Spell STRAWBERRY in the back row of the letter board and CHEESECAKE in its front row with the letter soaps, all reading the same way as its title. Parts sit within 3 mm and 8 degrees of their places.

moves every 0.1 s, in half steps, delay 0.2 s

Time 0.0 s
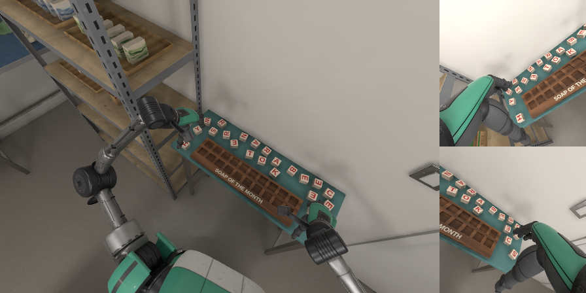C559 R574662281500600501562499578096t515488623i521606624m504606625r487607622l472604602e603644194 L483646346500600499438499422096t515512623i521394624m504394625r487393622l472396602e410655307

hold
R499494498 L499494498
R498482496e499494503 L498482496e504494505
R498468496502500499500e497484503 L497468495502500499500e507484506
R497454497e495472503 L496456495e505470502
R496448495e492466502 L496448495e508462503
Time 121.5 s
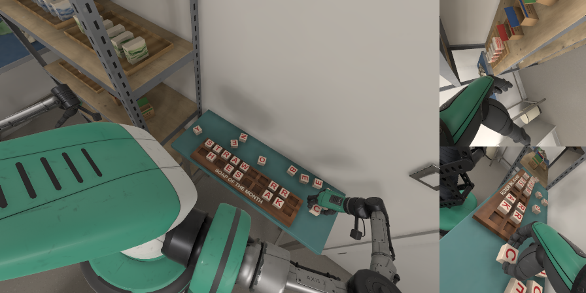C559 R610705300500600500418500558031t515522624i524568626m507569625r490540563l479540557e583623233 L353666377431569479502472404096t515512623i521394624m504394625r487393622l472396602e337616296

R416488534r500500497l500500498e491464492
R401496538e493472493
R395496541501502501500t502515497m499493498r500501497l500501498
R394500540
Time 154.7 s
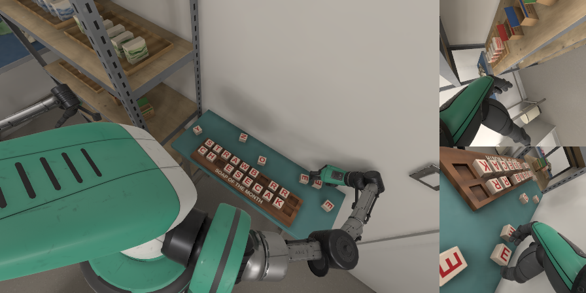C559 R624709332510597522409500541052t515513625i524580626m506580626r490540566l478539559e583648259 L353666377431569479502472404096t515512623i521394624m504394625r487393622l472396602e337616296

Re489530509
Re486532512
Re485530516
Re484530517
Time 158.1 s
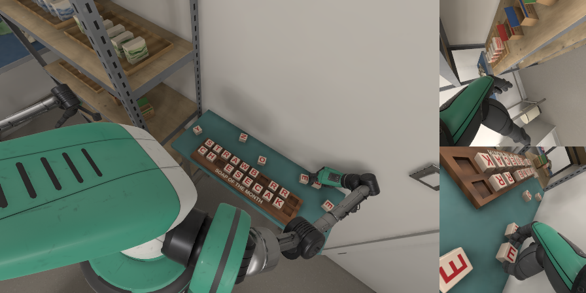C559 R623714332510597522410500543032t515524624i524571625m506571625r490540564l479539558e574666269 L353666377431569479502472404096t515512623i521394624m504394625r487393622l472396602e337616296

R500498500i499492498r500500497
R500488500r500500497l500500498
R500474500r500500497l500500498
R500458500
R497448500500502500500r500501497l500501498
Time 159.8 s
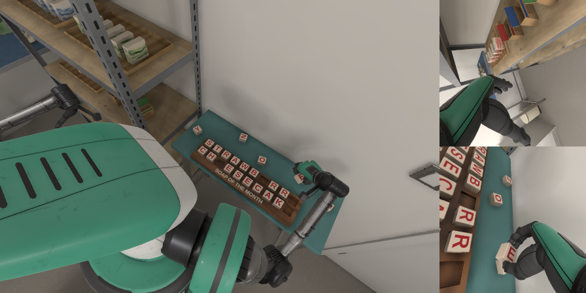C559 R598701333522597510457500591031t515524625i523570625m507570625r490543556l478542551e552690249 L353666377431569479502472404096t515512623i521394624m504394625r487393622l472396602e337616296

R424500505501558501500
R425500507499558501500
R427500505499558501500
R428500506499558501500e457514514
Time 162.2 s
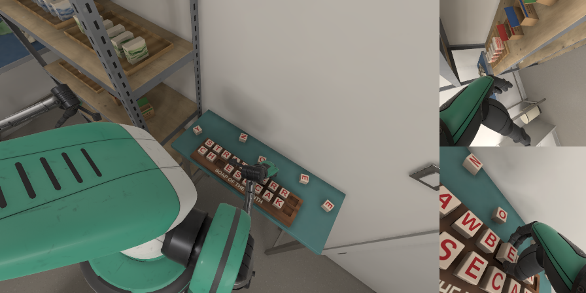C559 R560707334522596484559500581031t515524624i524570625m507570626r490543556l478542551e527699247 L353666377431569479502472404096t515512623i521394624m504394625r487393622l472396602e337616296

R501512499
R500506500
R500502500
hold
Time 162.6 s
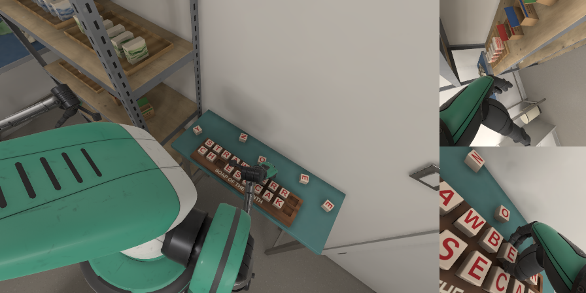C559 R560710334522596484559500581031t515524624i524570625m507570626r490543556l478542551e527699245 L353666377431569479502472404096t515512623i521394624m504394625r487393622l472396602e337616296

hold
R500500500t501507499i500497500m499496499
R500502500t500501500i500499500m500499500
Rt500499500i500501500m500501500
R500500500t500499500i500502500m500502500
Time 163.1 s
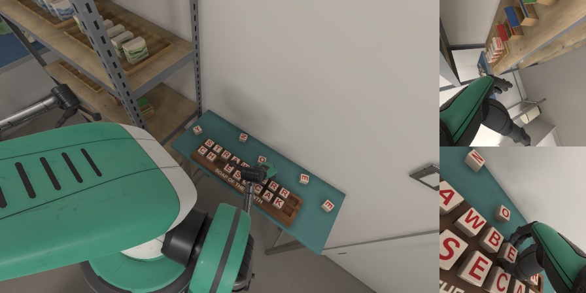C559 R560710334522596484559500581032t515524624i524571625m506570626r490543556l478542551e526699245 L353666377431569479502472404096t515512623i521394624m504394625r487393622l472396602e337616296

R500492500t500498500i500502500m500502500
R500484500t500497500i500503500m500503500
R500472500t500490500i500508500m500508500r500499504l500499503
R501468499500502500500t500492500
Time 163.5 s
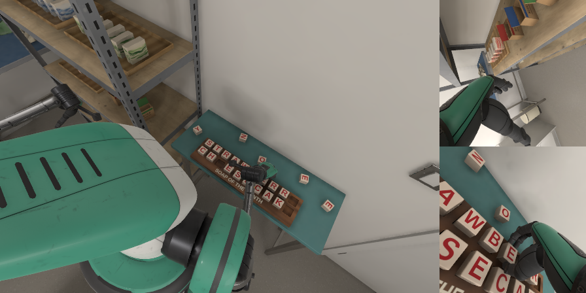C559 R560710334522596484559500581036t515522625i524573625m506573626r490543556l478542551e526699245 L353666377431569479502472404096t515512623i521394624m504394625r487393622l472396602e337616296

R513470501501508501500r500498507l501498506
R528478502503518506500l501499503
R548488501507532510500r500500503l500500502e510500534
R565494504512544511500r500500502l500500502e524496530
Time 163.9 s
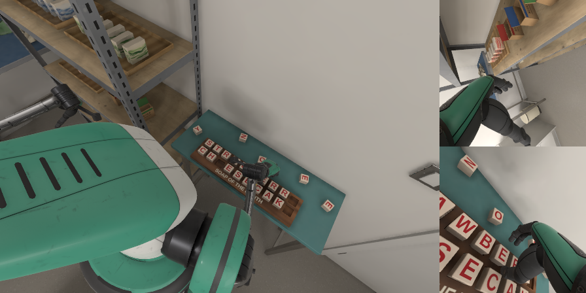C559 R560704334521596484561499579051t515514625i524580625m506580626r490542560l478540554e527700249 L353666377431569479502472404096t515512623i521394624m504394625r487393622l472396602e337616296

R575498505514552511500r500500502e524494533
R579498503516554512500e514496541
R579500503517554511500r500500502l500500502e522494535
R579498503519556509500r500499501e528492532
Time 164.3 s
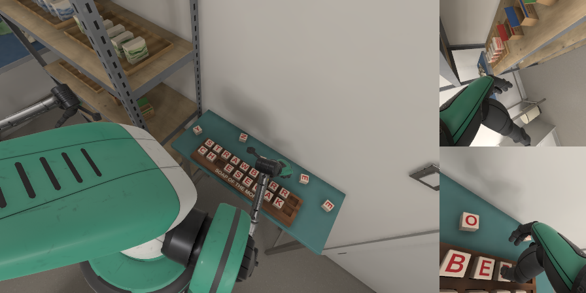C559 R574703335508599488583500555052t515513624i524580625m506580626r490541564l478540558e531699256 L353666377431569479502472404096t515512623i521394624m504394625r487393622l472396602e337616296

R579498503520556505500
R578498502520556502500
R577500503518554501500
R575500502520554499500e517488535
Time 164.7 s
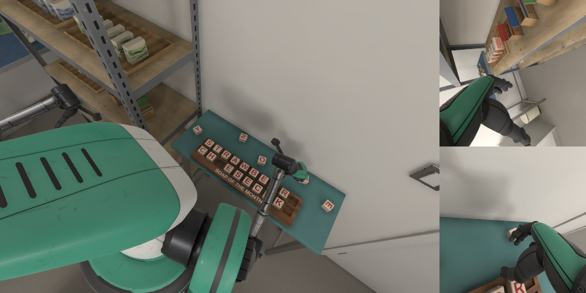C559 R590703336500600500598500519052t515513624i524580625m506580626r490540566l478540559e535698263 L353666377431569479502472404096t515512623i521394624m504394625r487393622l472396602e337616296

R569500502518550498500e521486530
R562502501517544497500l501499500e518486528
R545512501513534498500e515490514
R528524502508522497500e509496503
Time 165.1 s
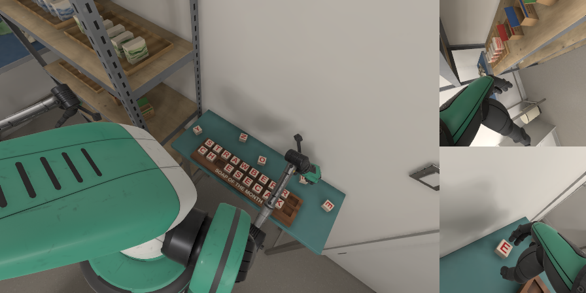C559 R603703337501599511599500486052t515513625i524580625m506580626r490540566l478540559e538695271 L353666377431569479502472404096t515512623i521394624m504394625r487393622l472396602e337616296

R514524502503510497500
R506520500501504499500
R500512500
R499510499
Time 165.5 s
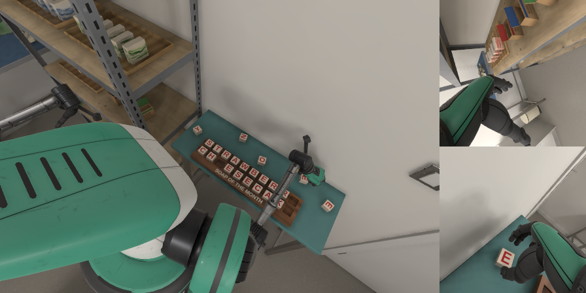C559 R610707338506598517595500469052t515513624i524580625m506580626r490540566l479539559e539694273 L353666377431569478502472404096t515512623i521394624m504394625r487393622l472396602e337616296

hold
hold
hold
R500516500t500503500i499497500m500496499
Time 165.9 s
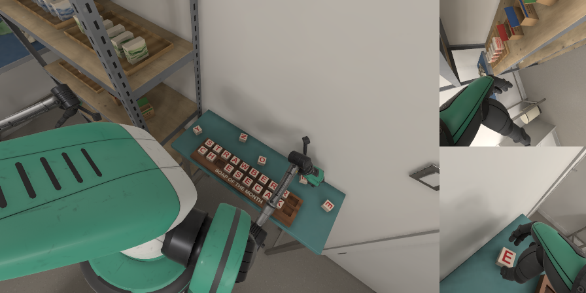C559 R610709338506598517595500469052t515513625i524580625m506580626r490540566l479539559e538695272 L353666377431569479502472404096t515512623i521394624m504394625r487393622l472396602e337616296

R500530500t500505500i499495500m500494499
R499528499t500505500
Rt500505500i500495500m500495500
R500502500t500504500i500496500m500496500
Rt500504500i500496500m500496500
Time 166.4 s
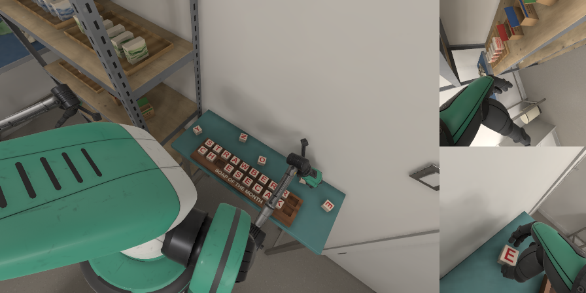C559 R610713338506598517595500469044t515517625i523576625m506575625r490540566l479539559e537695271 L353666377431569479502472404096t515512623i521394624m504394625r487393622l472396602e337616296

Rt500504500i500496500m500495500
R500498500t500505500i500496500m500496500
R500488500t500500499i500496500m500501500
R500474500t500502500i500501500m500499500
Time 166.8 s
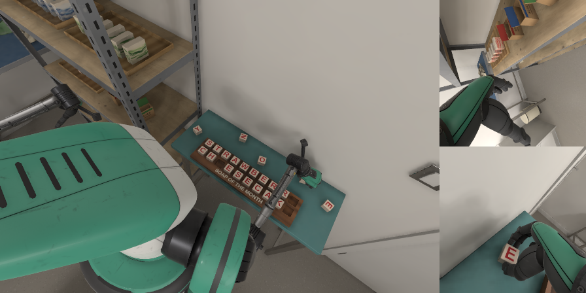C559 R610713338506598517595500469035t515521625i523571625m506571625r490540566l479539559e537695271 L353666377431569479502472404096t515512623i521394624m504394625r487393622l472396602e337616296

R500458500t500507499i500499500m500497499
R499448499t501514497i500496499m500494498r500500497l500500498
R494448489500490500500t501516497i499493499m500493498l501500497
R485458478500478500500t501514497m499492498r500500497
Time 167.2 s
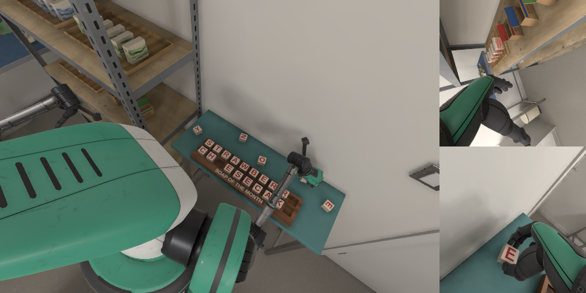C559 R610709338506598517595500469034t515522625i524571625m506570625r490540566l479539559e538695272 L353666377431569479502472404096t515512623i521394624m504394625r487393622l472396602e337616296

R473476458499462501500t501514497i499492498r500500497l501501497
R464490444499448499500r500500497e487518411
R458498436499440499500r500500497l500500498e480516393
R454498435500436500500r500500497l500500498
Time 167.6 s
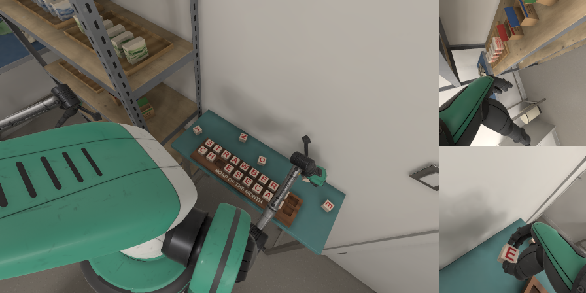C559 R607701334503598518598500483031t515524624i523570625m506570625r490540562l479539556e539696268 L353666377431569478502472404096t515512623i521394624m504394625r487393622l472396602e337616296

R453498434500434500500
R454498432500434500500r500501498l500501498
R456500433500434500500
R454500435500436500500
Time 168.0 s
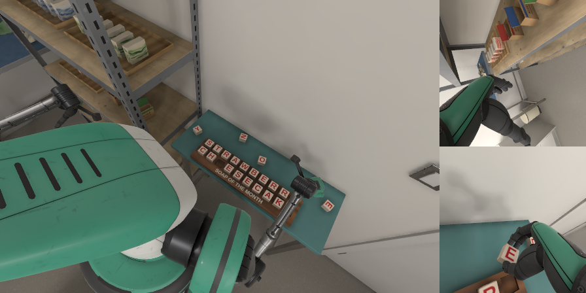C559 R598701320495598517596500527031t515523624i523570625m506569625r491540559l479539553e534698247 L353666377431569478502472404096t515512623i521394624m504394625r487393622l472396602e337616296

R459500439500440500500r499501499l500501499
R463500446500446500500
R472512460499460501500
R482524475499474501500r500501499l500501499
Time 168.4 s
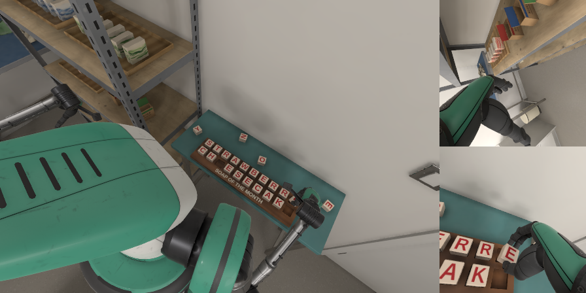C559 R588701307489599513575500566031t515523624i523570625m506569625r490541558l479540552e528695229 L353666377431569478502472404096t515512623i521394624m504394625r487393622l472396602e337616296

R493528487
R498524496501496501500
R500518500t500514497r500502499
R500512500
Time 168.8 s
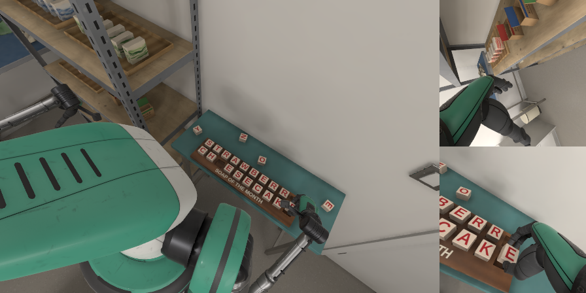C559 R584704301486599510560500580031t515523624i523570625m506569625r490542556l478542551e524693222 L353666377431569479502472404096t515512623i521394624m504394625r487393622l472396602e337616296

hold
hold
hold
R499500499498498493500e498494487
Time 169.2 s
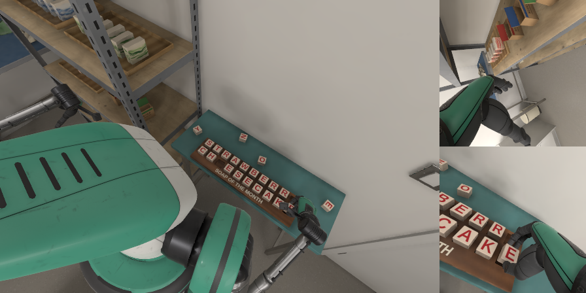C559 R584707300486598511559500580031t515523624i523570625m506569625r490543556l478542551e522693222 L353666377431569479502472404096t515512623i521394624m504394625r487393622l472396602e337616296

R496504499497496489500e495488476
R496510499e496486475
R497514500500500497500e498488479
R500516500
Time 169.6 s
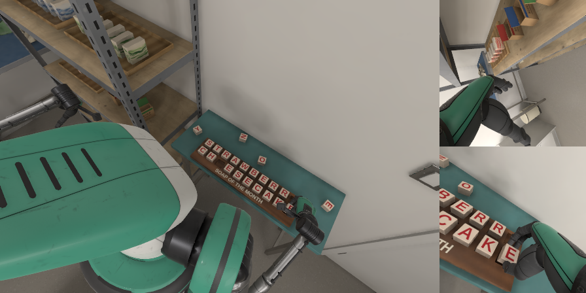C559 R584708300490599509558498581031t515523624i523570625m506569625r490543556l478542551e522692220 L353666377431569479502472404096t515512623i521394624m504394625r487393622l472396602e337616296

R501514499
hold
hold
hold
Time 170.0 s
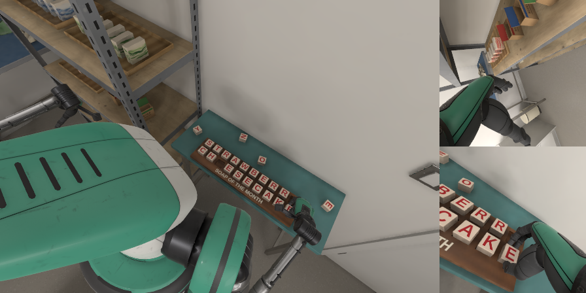C559 R584711300491599509558498581031t515523624i523570625m506569625r490543556l478542551e521690217 L353666377431569479502472404096t515512623i521394624m504394625r487393622l472396602e337616296

R500502500t501511498i499495499m500494498
Rt500504500i500498500m500498500
Rt500499500i500501500m500501500
Rt500499500i500501500
R500494500t500498500i500502500m500502500
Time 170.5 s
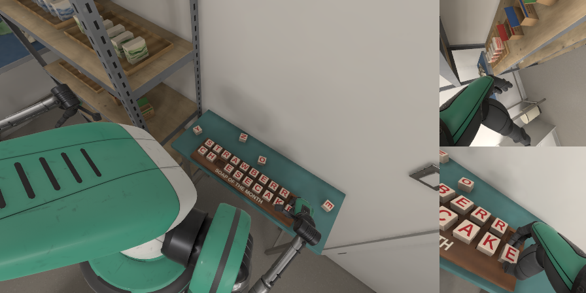C559 R584711300491599510558498581033t515523625i523570625m506570626r490543556l478542551e521690217 L353666377431569479502472404096t515512623i521394624m504394625r487393622l472396602e337616296

R500484500t500498500i500502500m500502500
R499472501t500494500i500506500m500506500r500499501l500499501
R501466501t500492500i500508500m500509500r500499502
R516468504499502499500r500498506l501498505
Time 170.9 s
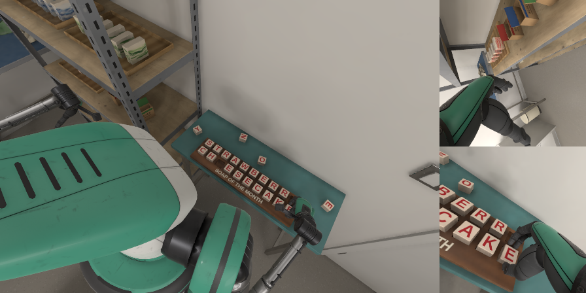C559 R584709300490599509558498581037t514520625i523573625m506572626r490543556l478542551e521690217 L353666377431569479502472404096t515512623i521394624m504394625r487393622l472396602e337616296

R536474506497504497500r500499504l500499503
R560486509496508499500t501499500r500498507l501499506
R581494513496512496500
R595500515494516495500r500499505l501499504
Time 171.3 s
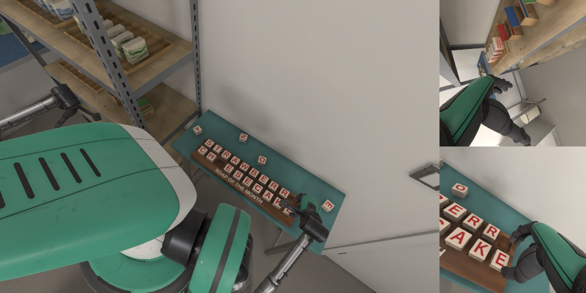C559 R587704301492599508559498580052t514513625i523580625m506580626r490541560l478540555e527690219 L353666377431569479502472404096t515512623i521394624m504394625r487393622l472396602e337616296

R601500515494516495500r500500502l500500502
R602498517494516495500l500500501
R601498515496516493500
R594498514496516493500
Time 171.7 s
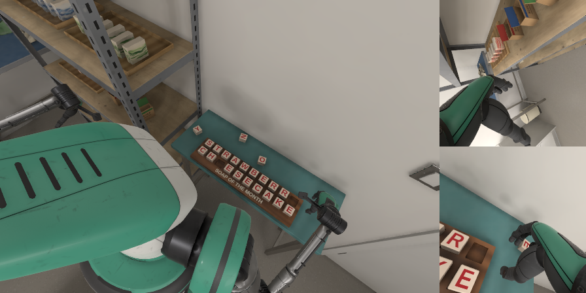C559 R607703304495600505568500574052t515513625i523580625m506581626r490540566l479539559e541689225 L353666377431569479502472404096t515512623i521394624m504394625r487393622l472396602e337616296

R584502513496514493500
R564512511496510496500
R540524507497506497500
R519528504
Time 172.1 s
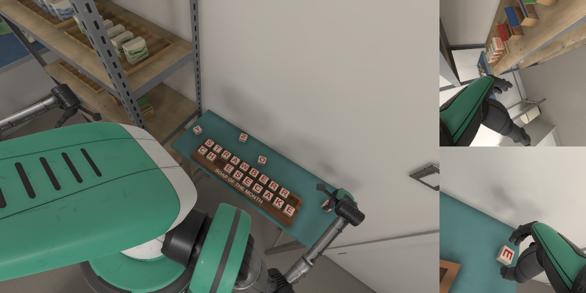C559 R626703307499600501575500566052t515513625i523580625m506581626r490540566l479539559e553685233 L353666377431569479502472404096t515512623i521394624m504394625r487393622l472396602e337616296

R506526500
R500518500
R500512500
hold
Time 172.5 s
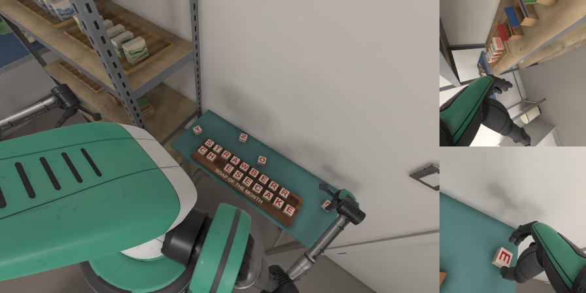C559 R630708307500600501576500565052t515513625i523580625m506581626r490540566l479539559e555685235 L353666377431569479502472404096t515512623i521394624m504394625r487393622l472396602e337616296

hold
hold
R499514499t500503500i500497500m500497500
R499528499t500505500i500495500m500494500
R499526499t500505500
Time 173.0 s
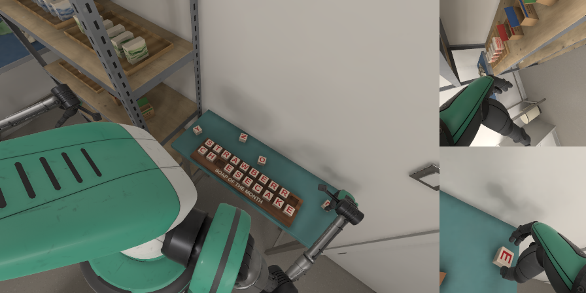C559 R630710307500600501576500565052t515513625i523580625m506581626r490540566l479539559e554685235 L353666377431569479502472404096t515512623i521394624m504394625r487393622l472396602e337616296

R500512500t500505500i500495500m500494500
Rt500505500i500495500m500494500
Rt500505500i500495500m500494500
Rt500505500i500495500m500494500
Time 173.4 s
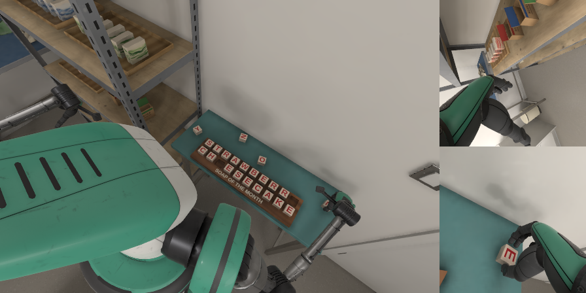C559 R630714307500600501576500565042t515518625i523575625m506575626r490540566l479539559e553686235 L353666377431569479502472404096t515512623i521394624m504394625r487393622l472396602e337616296

R500498500t500505500i500495500m500494500
R500488500t500502499i500499500m500498499
R500474500t500508498i500498499m500497498
R500458500t500514497i500496499m500495498r500500497l500500497
